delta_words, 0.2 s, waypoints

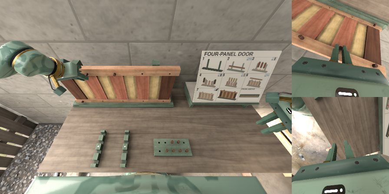R 437 357 144, 0 100 0, 19 0 98, 24. L -300 320 372, 17 81 57, -98 19 1, 11. Base. Head 0 51. Camera 605, 0 78 62, 100 0 0

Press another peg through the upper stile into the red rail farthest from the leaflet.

R away 1 tipaway 0 L away 18 tipnear 1 close 11 B500500500 E499499
